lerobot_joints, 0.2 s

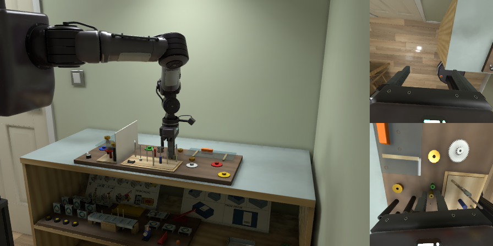R joints 89 52 -119 81 -60 3 21, 503 -354 41, 0 0 -100, -99 -17 0, 23. L joints 142 57 -147 92 -79 25 115, 481 420 290, 0 0 -100, 0 -100 0, 110. Torso joints 832. Base. Camera -648 -799 497, 92 31 -25, 32 -95 0
{"right_j1.pos": 88.5, "right_j2.pos": 51.7, "right_j3.pos": -119.2, "right_j4.pos": 81.0, "right_j5.pos": -59.8, "right_j6.pos": 3.5, "right_j7.pos": 20.8, "right_grip.pos": 20, "left_j1.pos": 142.2, "left_j2.pos": 56.6, "left_j3.pos": -147.2, "left_j4.pos": 92.4, "left_j5.pos": -78.7, "left_j6.pos": 25.3, "left_j7.pos": 114.7, "left_grip.pos": 100, "t1.pos": 832.0, "forward.pos": 0.0, "left.pos": 0.0, "turn_left.pos": 0.0}

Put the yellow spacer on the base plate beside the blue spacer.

{"right_j1.pos": 88.5, "right_j2.pos": 51.8, "right_j3.pos": -119.2, "right_j4.pos": 80.9, "right_j5.pos": -59.8, "right_j6.pos": 3.5, "right_j7.pos": 20.8, "right_grip.pos": 0, "left_j1.pos": 142.2, "left_j2.pos": 56.5, "left_j3.pos": -147.2, "left_j4.pos": 92.3, "left_j5.pos": -78.7, "left_j6.pos": 25.3, "left_j7.pos": 114.7, "left_grip.pos": 100, "t1.pos": 832.0, "forward.pos": 0.0, "left.pos": -0.1, "turn_left.pos": 0.0}
